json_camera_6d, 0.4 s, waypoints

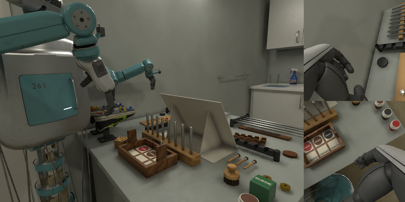R -170 -11 528, -44 56 71, 71 70 -11, 96, tips 15 -12 123, 21 106 124, 4 106 125. L 9 -87 1369, 4 98 18, -14 19 -97, 18, tips 17 -24 106, 17 -70 108, 7 -44 74. Base. Camera 416, -4 -98 -18
{"right": {"position": [-0.170, -0.011, 0.528], "rotation": [0.554, -0.455, 0.697, 0.710, 0.696, -0.110], "gripper": 0.096, "thumb": [0.015, -0.012, 0.123], "index": [0.021, 0.106, 0.124], "middle": [0.004, 0.106, 0.125]}, "left": {"position": [0.009, -0.087, 1.369], "rotation": [0.989, -0.011, -0.149, -0.144, 0.186, -0.972], "gripper": 0.018, "thumb": [0.017, -0.024, 0.106], "index": [0.017, -0.070, 0.108], "middle": [0.007, -0.044, 0.074]}, "base": [0.000, 0.000, 0.000]}

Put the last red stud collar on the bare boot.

{"right": {"position": [-0.170, -0.011, 0.526], "rotation": [0.554, -0.457, 0.696, 0.710, 0.696, -0.109], "gripper": 0.096, "thumb": [0.015, -0.012, 0.123], "index": [0.021, 0.106, 0.124], "middle": [0.004, 0.106, 0.125]}, "left": {"position": [0.009, -0.088, 1.367], "rotation": [0.989, -0.012, -0.149, -0.144, 0.189, -0.971], "gripper": 0.018, "thumb": [0.017, -0.024, 0.106], "index": [0.017, -0.070, 0.108], "middle": [0.007, -0.044, 0.074]}, "base": [-0.007, 0.017, -0.013]}
